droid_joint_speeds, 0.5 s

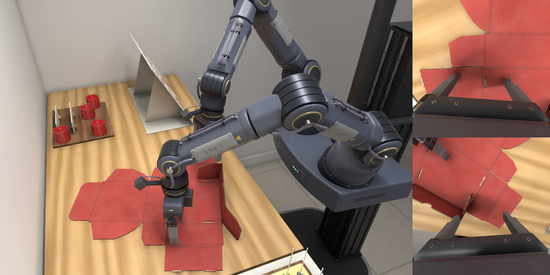R joints -21 42 12 96 -36 55 30, 461 -14 99, 9 -1 -100, 39 -92 5, 100. L joints 0 56 5 70 -29 58 1, 596 183 15, 1 1 -100, -31 -95 -1, 109. Torso joints 473. Base. Camera 669 789 726, -20 -79 -58, -97 24 0

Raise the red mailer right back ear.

[-0.04, -0.01, -0.19, 0.04, 0.08, -0.14, 0.55, 0.09, 0.00, 0.00, 0.00, 0.00, 0.00, 0.00, 0.00, 0.00, 0.000, 0.000, 0.000, 0.000]
